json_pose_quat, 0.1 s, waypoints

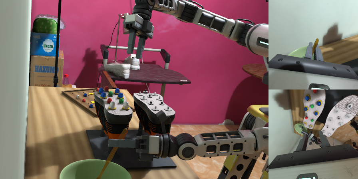R 605 -32 1136, 18 43 -88, -79 -47 -39, 40. L 717 259 933, 99 -15 -2, -15 -88 -45, 8. Base. Camera 920 1096 1350, -27 -92 -28, -96 24 12
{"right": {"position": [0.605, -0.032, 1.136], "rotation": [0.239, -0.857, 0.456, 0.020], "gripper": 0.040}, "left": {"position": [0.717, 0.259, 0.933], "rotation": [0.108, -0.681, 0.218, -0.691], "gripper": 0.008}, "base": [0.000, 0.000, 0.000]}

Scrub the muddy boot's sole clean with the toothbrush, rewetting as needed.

{"right": {"position": [0.604, -0.031, 1.136], "rotation": [0.240, -0.858, 0.455, 0.018]}, "left": {"position": [0.715, 0.258, 0.961], "rotation": [0.104, -0.682, 0.213, -0.692], "gripper": 0.000}}
